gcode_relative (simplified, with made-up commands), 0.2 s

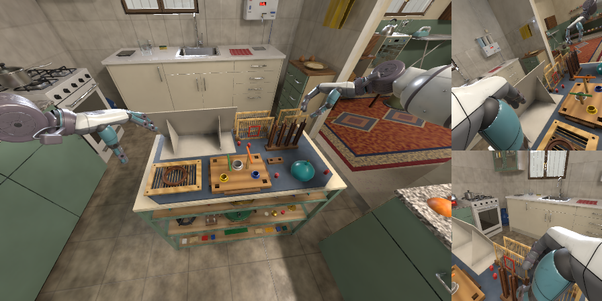R 705 -527 268, -4 55 -84, 97 21 10, 33, tips 21 31 153, 30 85 155, 5 85 155. L 646 181 280, 8 -29 -95, -72 65 -25, 119, tips 21 14 152, 30 -130 154, 6 -130 154. Base. Head -14 46. Camera 209 -19 629, 68 -16 -72, -24 -97 0

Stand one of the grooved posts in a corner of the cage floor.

T1 G91 G1 X8.4 Y-41.3 Z-14.7 A2.4 B2.3 C-6.9 S33.5
